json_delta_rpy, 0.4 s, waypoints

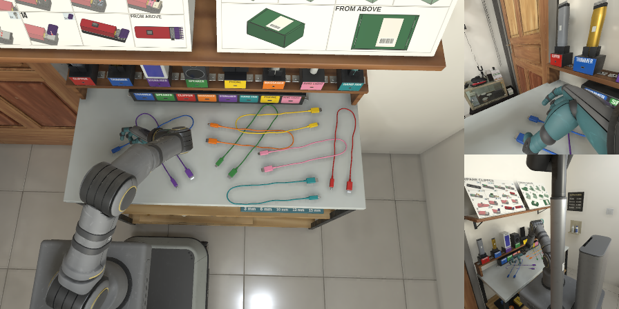R 456 -4 94, -39 62 -68, 85 53 0, 39, tips 13 4 99, 13 73 99, 5 37 62. Base. Camera 122 -337 1145, 29 1 -96, 3 -100 0

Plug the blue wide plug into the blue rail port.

{"arm": {"position": {"x": 3.1, "y": -4.2, "z": -55.0}, "rotation": {"roll": -0.2, "pitch": -0.2, "yaw": -0.1}, "grip": 0.22, "thumb": {"thumb_x": 0.6, "thumb_y": 14.9, "thumb_z": -9.5}, "index": {"index_x": 0.5, "index_y": -12.6, "index_z": -7.7}, "middle": {"middle_x": 0.0, "middle_y": 0.0, "middle_z": -0.1}}, "base": {"forward": -0.2, "left": -0.1, "turn_left": 0.0}}
